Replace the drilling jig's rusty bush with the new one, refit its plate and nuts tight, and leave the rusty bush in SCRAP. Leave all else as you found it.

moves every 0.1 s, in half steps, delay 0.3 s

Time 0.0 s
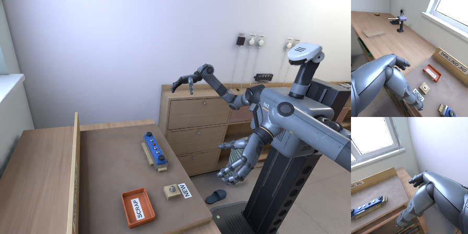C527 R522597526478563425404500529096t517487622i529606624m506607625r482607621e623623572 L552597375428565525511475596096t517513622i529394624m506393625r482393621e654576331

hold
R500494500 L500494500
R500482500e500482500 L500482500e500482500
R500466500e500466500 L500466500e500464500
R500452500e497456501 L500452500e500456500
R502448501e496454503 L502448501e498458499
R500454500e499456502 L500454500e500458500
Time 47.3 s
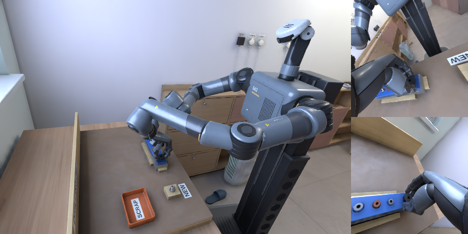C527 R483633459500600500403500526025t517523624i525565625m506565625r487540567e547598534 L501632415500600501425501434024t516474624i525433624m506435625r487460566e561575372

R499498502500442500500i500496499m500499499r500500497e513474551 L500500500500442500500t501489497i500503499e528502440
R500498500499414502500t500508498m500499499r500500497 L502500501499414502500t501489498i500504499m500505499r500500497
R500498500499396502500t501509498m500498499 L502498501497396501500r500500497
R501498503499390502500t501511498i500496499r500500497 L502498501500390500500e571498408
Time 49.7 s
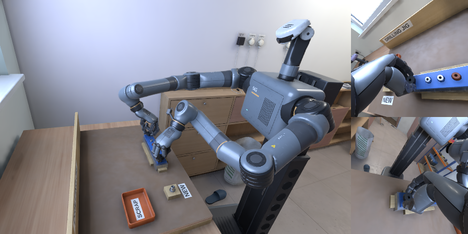C527 R483633460500600500599500486021t517528623i525565624m506564624r487542557e531574505 L501632415500600500567500575021t517472624i525435624m506436624r487458557e573592361

R502500501500506500500t500498500i500501500m500502500 L501498498500506500500t500502500i500498500m500498500
R500502500500534500500t500498500i500502500m500503500e501500531 L500500500500534500500t500502500m500497500
R500500500500566500500t500498500i500503500m500503500 L500500500500566500500t500502500i500497500m500497500
R501498503500592500500t500497500i500504500m500503500 L502500501500592500500t500504500i500496500m500495500r500501504e544468430
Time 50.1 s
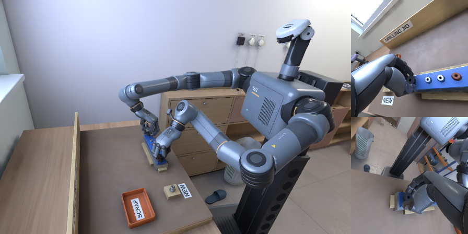C527 R483633460500600500599500485023t517526624i525566625m506565624r487542557e531574505 L501631415500600500567500574024t516474624i525434625m506435625r487458557e573592361

R501498503500610500500m500503500r500500501 L504500502501610498500r500501505
R501498503498618499500r500499505e536504624 L504500500503616499500t500502500r500501505
R502500501498614499500m500502500 L503500499502614501500t500500499r500501506
R502500501498604499500r500499505 L501500498502606501500t500499500e521442466
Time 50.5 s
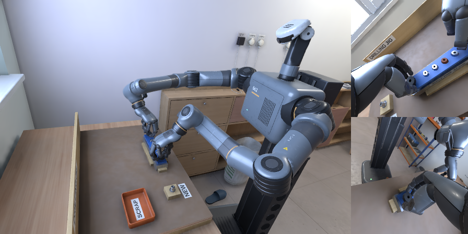C527 R483633460499600501577501436029t517523624i526570625m506569624r487542557e533575518 L501631415500600499596500528031t516478624i526430625m506431625r487459559e578587351

R500500500498592499500r500499505 L498500499504592502500
R500502500498588499500r500499505 L499500497503586499500
R502502501497584501500 L499500497501582498500r500500501
R503502499497580501500e527504533 L498498499503580499500
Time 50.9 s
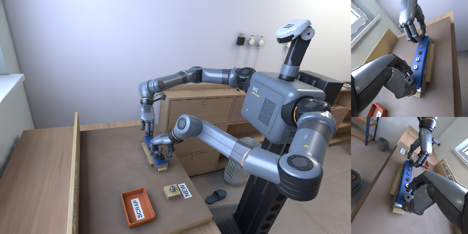C527 R483633460500600501505501400032t517522624i526571625m506571624r487541562e541574541 L501632415500600499586499449033t517478624i526429625m506429625r487460566e586577340

R504502497497582501500e526550519 L499498502503584499500
R501502498500590500500e527598500 L499500502502592501500e455528547
R497502501500600500500e517600479 L500502500500600500500
R496502503500610500500 L500502500500610500500
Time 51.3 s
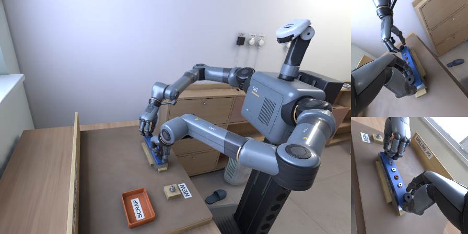C527 R483633460501600500446501416032t517522624i526571625m506571624r487540566e548572551 L501632415500600499540499408033t517478624i526429625m506429625r487460567e582571342

R497500501502612501500t500501500i500499500 L499498502501612498500t500498500
R499500502502602501500t500505499i500497499m500498499 L500500500499600497500t501494499i500502500m500502499r500500499
R500500500502580501500t500503500i500497500m500498500 L500500500498580499500t500496500i500503500m500503500r500499500
R503500499502546501500t500505500i500495500m500496500 L501500498498546499500t500495500i500505500m500505500
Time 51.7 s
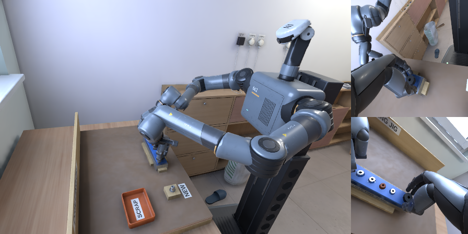C527 R483633459501600499403501478032t517522624i526571625m506571624r487540566e551590547 L501632415499600501464500407033t517478624i526429625m506429625r487460567e571576355

Rt500499500 Lt500501500i500505500r500500501
Ri500496500m500496500 Lt500499500i500502500m500502500
Rt500502500i500499500m500501500 Lt500496499r500500499
Rt500507499i500498499m500499499r500500499 Lt501491498i500502499m500502499r500500497
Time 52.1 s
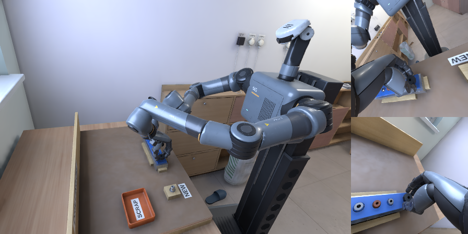C527 R483633459500600499403500526026t517525624i525567625m506568624r487540566e547597535 L501631415500600501425501434025t517474624i525432625m506433625r487459567e561575371

R500500500502490501500t501511498i500496499m500498499r500500497 L500500500499490502500t500495499i500501500m500500499
R500500500502462501500t500507498i500497499m500498499 L502500501499462502500t500495499i500503499m500502499r500500497e518496458
R499498502500432500500t501505499i500498500r500500497 L502500501500432500500t500494499r500500497
R501498503500406500500t501506499r500500497 L502500501500406500500t501493499i500504499m500503500r500500497
R501498503500390500500t500507499i500497499r500500497e520448565 L502498501500392500500t502492498r500500497
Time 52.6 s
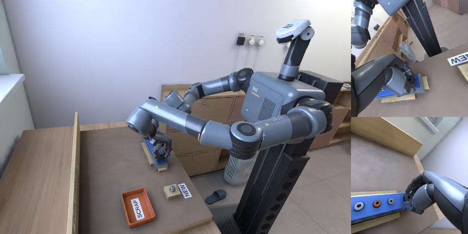C527 R483633459500600500403500523023t517526624i525565624m506566624r487540565e547597536 L501632415500600500427500432023t517472623i525433624m506434624r487460565e562575371

R499498502499392502500t500508498m500499500r500500497 L502498501500392500500t502491498i500504499m500503499r500500497
R499496502497398501500t500508498i500495499m500497500r500500497e498438528 L502498501500398500500t502490498i500505499m500504499e561482432
R497496501497404501500t500508498 L500498500502406501500r500499497
R497496501499414502500t500509498i500494499m500496499r500501498 L500498500502414501500t502490498i500506499
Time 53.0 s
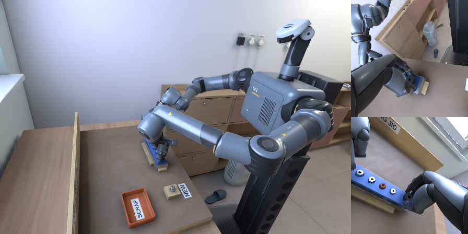C527 R483634459501600501409501459022t518527623i525565625m506566623r487540561e551589548 L501632415500600499484499401022t516472623i525434624m506435624r487459561e572576353

R497496501500416500500 L502498501502418501500m500504498
R498496499498414499500t500510498i499493498m500496499r500501499 L501498503500416500500r500499499e525520485
R498494499497414501500r500501499 L501498503500416500500
R498494499499410502500 L501498503499412502500
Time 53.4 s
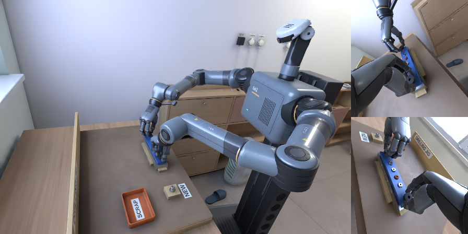C527 R483634460500600501458501409021t517528623i525565625m506565624r487540558e549579550 L501631415501600499553499415021t516471624i525434625m506435624r487459558e583572342

R498494499500398500500 L499498502497398501500
R498494499500388500500 L497498501498386499500e464544543
R499496497500384500500e455474381 L498500499500384500500
R501498498500386500500 L499500497497386501500
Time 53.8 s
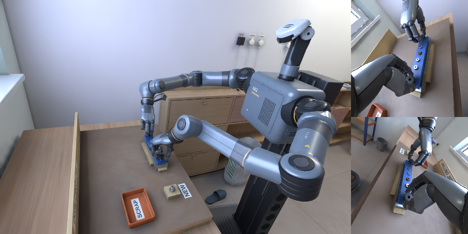C527 R483633460500600500522501402020t517528623i525565625m506565624r487542557e542580540 L501631415501600500593499464021t516471624i525434625m506435624r487458557e587578340

R501496498500400500500 L499500497496400500500e449530575
R501498498500422500500e490476420 L501498498496422498500
R501498498502458501500 L501498498496458498500
R501498498502486501500
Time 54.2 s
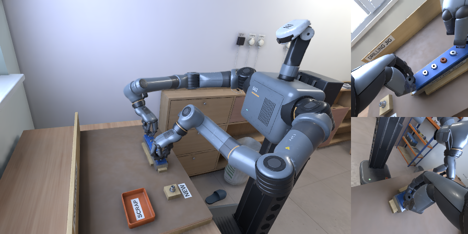C527 R483633460500600500587500452020t517528623i525565625m506565624r487542557e533577516 L501631415500600501588499547021t516471624i525434625m506435624r487458557e578587352

Rt501507499i500495499m500497499r500501499
Rt501506499i500496499
Rt501508498i500495499 L500498500500500500500t503487497i499507498m500505499
R501496498t501510497m500496498 L500494500t503486496m500505498
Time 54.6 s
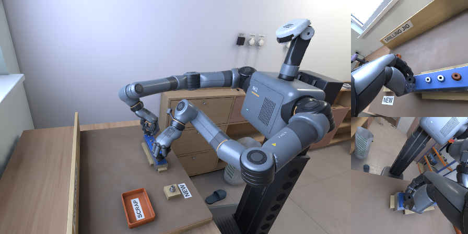C527 R483632460500600500599500486020t516528623i525565625m506565624r487542557e531574505 L501631415500600500567500575021t516472624i525434625m506435624r487458557e572590360

R502490501 L501490498
R502484501 L501484498t502486496i499508498
R499482497500506500500t501509498e497478505 L496480498500504500500
R493478497500524500500e495472511 L487478494500516500500
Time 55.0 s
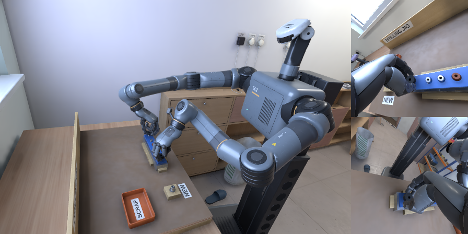C527 R483632460500600500599500486021t517528624i525565625m506565624r486543556e531574505 L501630415500600500566500575020t517472624i525434625m506436624r486458557e572590361

R482478496500548500500 L471478482500530500500
R465488490498572499500 L447486468500544500500
R451494486499588497500 L432502461500554500500
R444498482499596497500t502511497i499493498m500495498 L435524460500558500500e520482467
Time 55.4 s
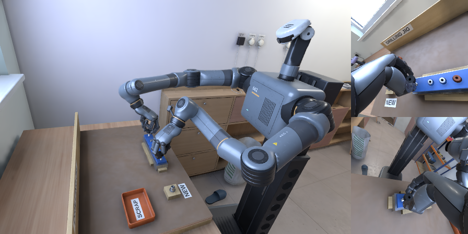C527 R482628459500600500598500478020t517528623i525565625m506565624r486543556e531570507 L500627415500600500570500571020t518471623i525434625m506435624r486458557e572588359

R444502482500598500500t502513497m500494498 L450544470502558501500e523492471
R448512484500598500500i499492498 L475562483502556501500
R459526489499596502500 L495566496501546503500
R476542495499598502500 L503552499501532503500t500487496
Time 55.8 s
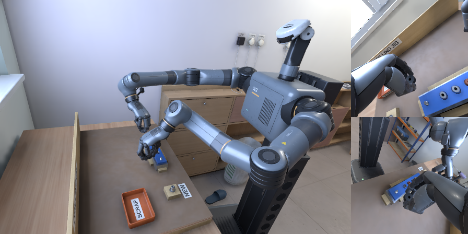C527 R473627456501600500566500425020t517528623i525565625m506565624r486543556e531570511 L487627407501600499592500540020t518471623i525434625m506435624r487458557e575583353

R492552498499596502500 L504534502502520501500
R500554500499588502500 L502520501500510500500
R503546499497574501500 L500510500
R502534496497554501500e509498522 L500506500
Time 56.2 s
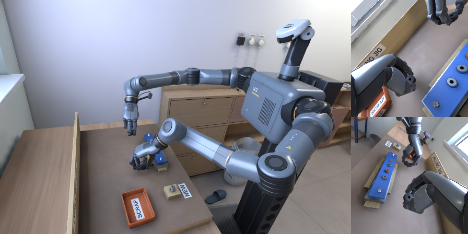C527 R464632454501600501498501400020t517528623i525564625m506565624r486543556e534573526 L483639405500600500600500506020t517471623i525434625m506435624r486458557e579585349

R502522496499532502500 L500506500
R501512498499514502500
R503510499t502510497i500494498m500496498
R502508501t501509498i500495499m500496499
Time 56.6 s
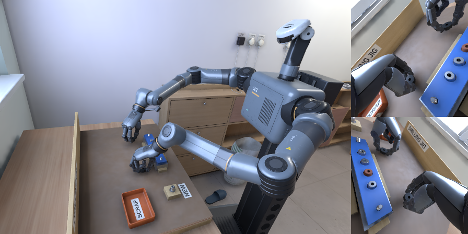C527 R463642454501600500445501416020t517528623i525564625m506565624r486543556e538573535 L483642405500600499600500502020t516471623i525434625m506435624r486458557e580586349

R502506501t501506499i500497499m500498499 Lt502492498i500505499m500504499
R500502500t500502500i500499500m500499500 Lt500498500i500501500m500501500
Rt500499500i500501500m500501500 Lt500501500i500499500m500499500
Rt500499500m500501500 Lt500501500i500499500m500498500
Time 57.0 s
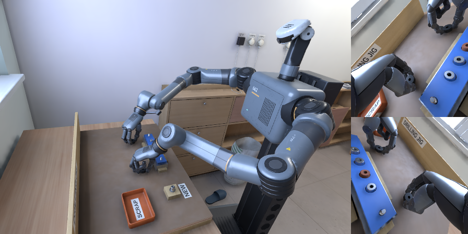C527 R464644454500600500440500420020t517528623i525564625m506564623r486543556e538574536 L483643405500600500600500502020t516471623i525434625m506435624r486458557e580587349

Rt500499500i500502500m500502500 Lt500501500i500498500m500498500
Rt500498500i500503500m500503500 Lt500502500i500497500m500497500
Rt500495500i501507500m500507500r500499503 Lt500506500i501494500m500494500r500501502
Rr500498506 Lt501505500i500496500m500495500r500501505
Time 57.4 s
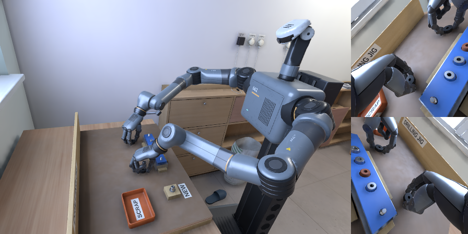C527 R464645454500600500440500420023t517526624i525566625m506566624r486543556e538574536 L483643405500600500600500502023t516473624i525433625m506434624r487458557e580587349

Rt500497500i500504500m500503501r500497507 Lr500502506
Rr500499506 Lr500501506
Rr500500505 L501500503r500501505
hold
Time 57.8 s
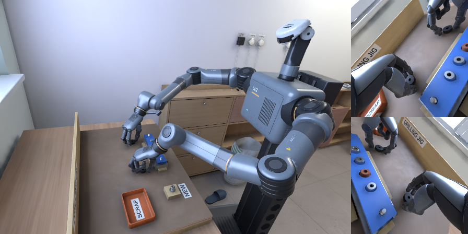C527 R464644454500600500440500420033t517522624i526572625m506572624r487542559e538574536 L483643405500600500600500502033t516477624i526428625m506428624r487459559e580587349

Rr500500502 Lr500500502
hold
R500500500500502500500m500501500 Lt500501500
R500484500500506500500t500494500i501506500m500506500 L500488500501500503500
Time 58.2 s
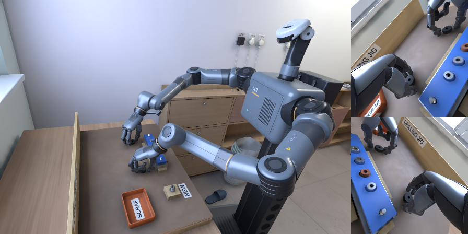C527 R464644454500600500440500420035t517521624i526573625m506572625r487541566e538574536 L484643405500600500600500502035t517478624i526427625m506427624r487460566e580587349

R502462501500510500500t500493500m500507500 L503470499500498509500
R509438495500518500500 L515456487499494517500
R520422490500526500500i500502500 L529452472499492521500t500499500i500503499
R547438476500528500500 L540456457500490524500i500502499e556490452
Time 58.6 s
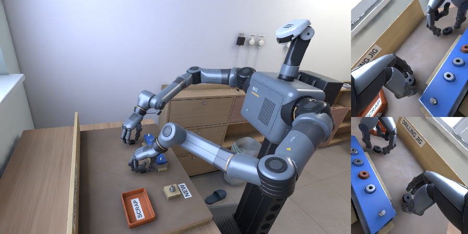C527 R463642454500600500438500422040t517519624i526576625m506575625r487540566e538574536 L483641405498600500600502502035t517479624i526427625m506427624r487460566e580586349

R572470461502528501500 L547466447499490526500t501494499i500504499m500502500e568490451
R587494453501530498500 L549476448498492523500t500497500i500502500
R588500451501530498500 L545478453497494521500t500497500i500500501m500501500
R579512456500528500500 L532484465499494515500t500502501
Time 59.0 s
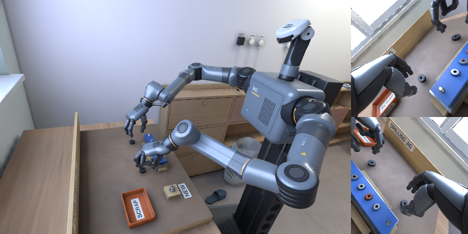C527 R471629450500600500424500435048t517514624i526579625m506579625r487540566e540569540 L490631398481598498598519509033t517478624i526430624m506427624r487460566e589585341

R566526465498526499500 L522490477500496509500t500499500i500499500
R542532478499520497500e495524482 L511496487499498506500t500493499i500504499m500504500r500500499
R515532492501512498500e494512484 Lt500499500i500501500m500503501r500500501
R501526498500506500500 Lt500496499i500503500m500501500r500499500
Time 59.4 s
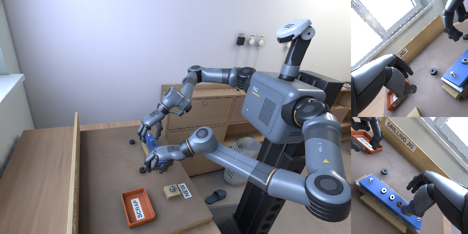C527 R489630440499600500412499453048t517514624i526579625m506579625r487540566e540573539 L498627389468595496594533513030t517476624i526430625m506429624r487460566e603584333

R500518500t500502500i500498500m500498500 Lt500503500i500499500m500500501r500500501
R502510501t500506500i499494500m500495500 Lm500500499
R502506501m500495500 Li500499500m500501500
R500506500t500505500i499494500m500495500
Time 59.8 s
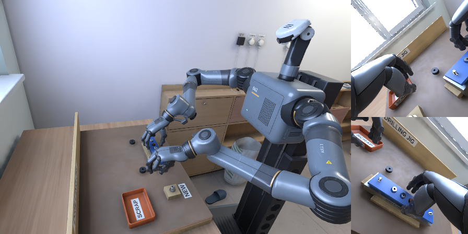C527 R492636438500600500408500461048t517514624i526579625m506579625r487540566e539577536 L498626388466594496593535513024t517472623i525432625m506431625r487459566e605584332

Rt500499500i500499500m500494500
Rt500503499i500497499m500498499
Rt501510498i500494498m500497498r500500498
Rt501517497i499492498m500495498r500500497
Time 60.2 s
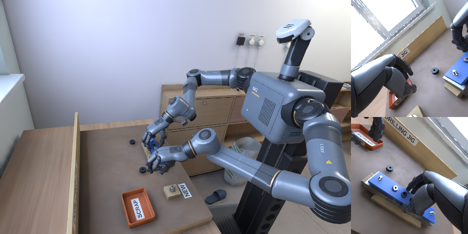C527 R492637438500600500408500461039t517518624i526573625m506573625r487540566e539578536 L498626388466594495593535513027t517475623i525431625m506432625r487460567e605584332

Rt501517497m500494498
Ri499492499r500500497
R500498500m500493499r500500497
R500494500
R500490500t502515497r500500497
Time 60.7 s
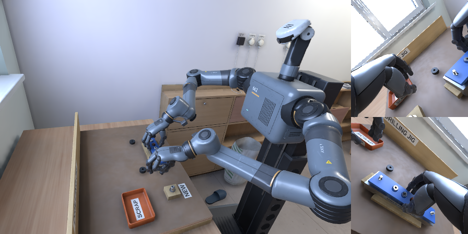C527 R492638438500600500408500461037t516520623i526573624m506573624r487540564e539578536 L498626388466594495593535513027t517475623i525431625m506432625r487460567e605584332

R500486500
R500484500
R500480500m500493498r500501498
R499470502 L499498511499498497500
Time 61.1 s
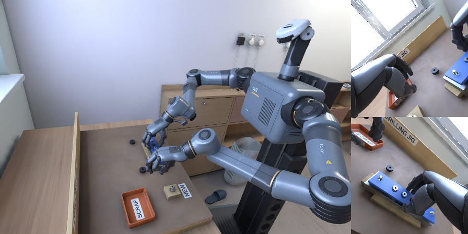C527 R492637438500600500408500461037t516520623i526573625m506573625r487540561e539578536 L498626388466594495593534513027t517475623i525431625m506432625r487460567e605584332

R497460507500498500500 L496498527501496494500
R481462531500496500500r500501498 L492498549502494492500e453510524
R463472560500494500500 L488498567503490488500e440514533
R449484578500494500500 L486496575504490487500e432518545
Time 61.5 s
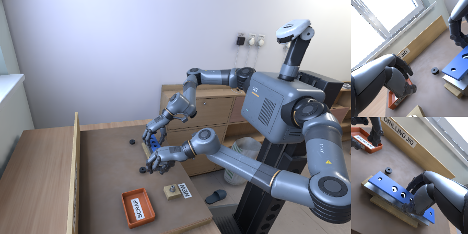C527 R492632438500600500408500461037t517520623i526573625m506573625r487541558e539576536 L498626389467594495593534514027t517475623i525432625m506432625r487460567e604584333

R444492584500494500500 L487496578502490486500e431518551
R447498583500494500500 L488496576502490486500e434514555
R448496581500496500500 L487496574504490487500e436510560
R446494581500496500500 L487498574503490488500e441508563
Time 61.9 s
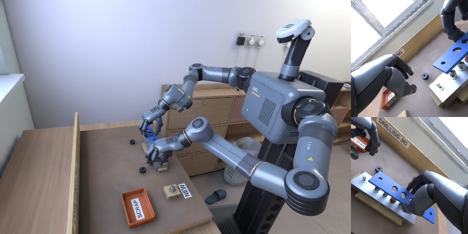C527 R485626449500600500410500457037t517520623i526573625m506573625r487542556e542570544 L496626402475597496595526520027t517475623i525432625m506432625r487460567e592587340

R446496581500494500500 L488498576503490488500e444506566
R450498576500494500500 L488496576504490487500e449504569
R456496570500496500500 L487496574504490487500e453500571
R466496552 L488502567503490488500e461498568
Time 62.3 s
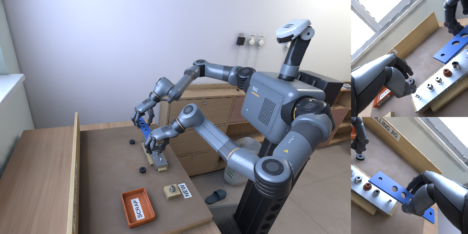C527 R473626467500600500411500454037t517520623i526573625m506573625r486542556e548565552 L494626419485599497595515528027t517475623i525432625m506432625r487460567e578590353

R476498535501498503500 L489508559503492490500e468496562
R490498517 L494514541502494492500e481500544
R497498505 L499518517503496495500
L501514503
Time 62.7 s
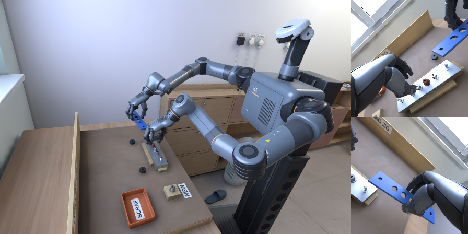C527 R463626482501600500413500451037t517520623i526573625m506573625r486542556e550563555 L491626435496600499593505536027t517475623i525432625m506432625r487460567e568590368

hold
hold
hold
L501506503499500502500i500501500m500501500
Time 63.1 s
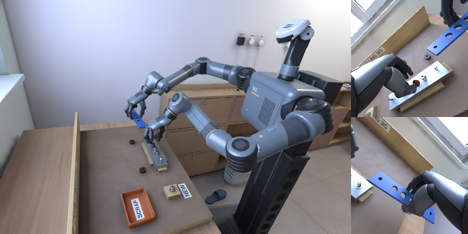C527 R462626485500600500413500450037t517520623i526573625m506573625r486542556e551562555 L490629441500600500592500539027t517475623i525432625m506432625r487460567e565591375

L504514502498500504500t500498500
L506520501497500505500t501489498i500505499m500505498r500500498
L504522500497500507500t500496500i500504500m500503500r500500499
L502516501i500504500m500504500r500500501
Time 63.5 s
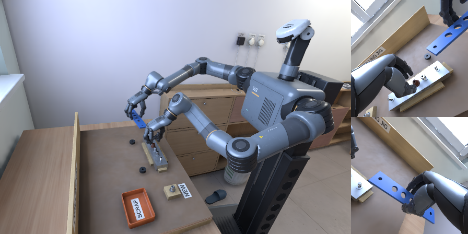C527 R462626485500600500413500450037t517520623i526573625m506573625r486542556e551562555 L490630441499600500592501539027t517475623i525432625m506432625r487460567e565591375

L502510501498500504500i500499501m500499501r500500501
L502506501t500492498i500503499m500504499r500500499
Lt502482494i499509497m500508496r500500497
Lt503474490i499513495m500513494r500500497
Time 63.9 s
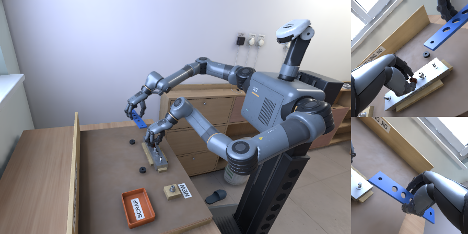C527 R462626485500600500413500450037t517520623i526573625m506573625r486542556e551562555 L491634441495600498592505539017t517469623i525436624m506436624r487460566e566593375

Li499512496m500509496r500500497
Lt502487496i499509498m500503500r500500497
Lt502489496m500501500r500500497
Li499509497r500500497
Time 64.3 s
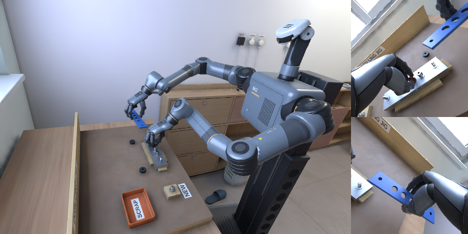C527 R462626485500600500413500450037t517520623i526573625m506573625r486542556e551562555 L491635441495600497592506539006t517463621i525438624m506442621r487460564e567593375

Lt502486495i499511496m500504499r500500497
hold
Li499511497r500499498
hold
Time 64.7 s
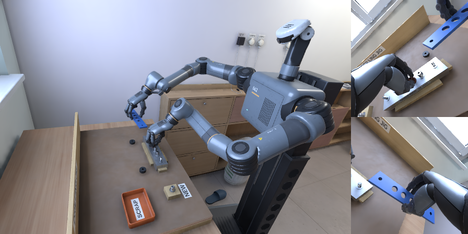C527 R462626485499600500413500450037t517520623i526573625m506573625r486542556e551562555 L491635441495600497592506539006t517463621i525438624m506442622r487460561e567593375

L500498500
L500496500t502485495m500504499r500499499
L500494500
L500490500t502483494i499512496r500499499
L500486500t503480492i499514495m500506497r500499499
L500484500t503478491i499515495m500507497
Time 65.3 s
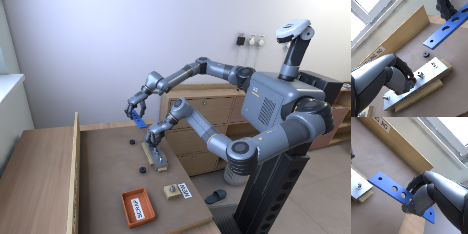C527 R462626485500600500413500450037t517520623i526573625m506573625r486542556e551562555 L491634441495600497592506539006t517463622i525438625m506443623r487459558e567593375

L502482501t503477490i499516494m500508496
L502480501t504476490i499517494m500509496
L502482501i498518493
L503488499
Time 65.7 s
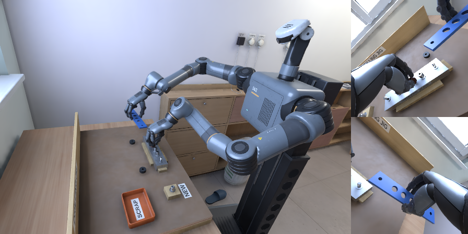C527 R461626485500600500413500450037t517520623i526573625m506573625r486542556e551562555 L491633441495600497592506539005t517462622i525438625m506443623r486457557e566593375

L501496498t502483494i499516495m500502500
Lt502485494m500495503
Li499517494m500493504
hold
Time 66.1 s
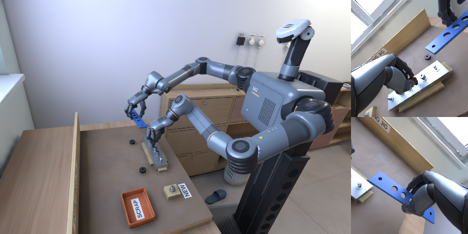C527 R462625485499600500413500450037t517520623i526573625m506573625r486542556e551562555 L491630441494600497592506539000t517461622i525437625m506450620r486457556e566592375

L503496499t501493497i499506498m500503499
L501480494t501492497i500506498
L498464486t500506504i500500502m500501502r500503510
L500474487i500501501m500501502
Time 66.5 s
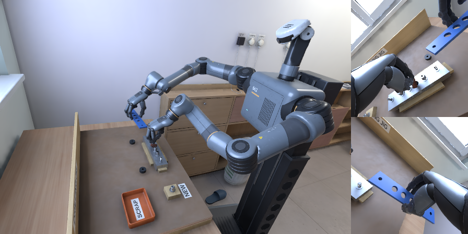C527 R462626485500600500413500450037t517520623i526573625m506573625r486542556e551562555 L491630441495600497592506539000t517454620i524445623m506445623r486457556e566592375

Lt500504503i500503501m500502502
L501500498500502500500t500499500i500503499m500501500
Lt501486495i499508497m500506497r500499499
Lt503476489i499513494m500511493r500500497
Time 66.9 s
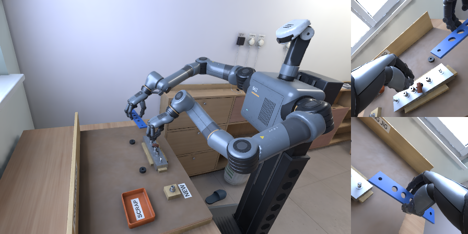C527 R462626485500600500413500450037t517520623i526573625m506573625r486542556e551562555 L491624439494600497592506539000t517458623i524444625m506447624r487460564e566590373

Lt503476489m500511494
L502500501500504500500t503484493i499508497m500505497
L501502503500512500500t501504499i501494500m500491501r500500501
L501506503500520500500t500522501i502480501m500478502r500500503
